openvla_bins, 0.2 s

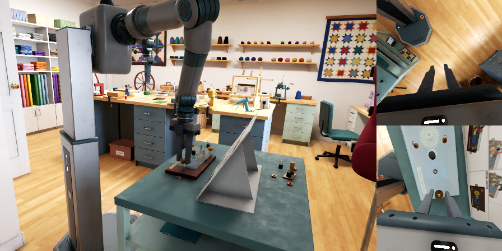R -20 142 982, -4 97 24, 75 19 -64, 37. L -292 -320 1686, -4 97 24, -46 -23 85, 31. Base. Camera 442, 4 -97 -24

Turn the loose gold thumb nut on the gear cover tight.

128 129 128 132 52 109 74 128 128 128 128 128 128 61 128 128 128
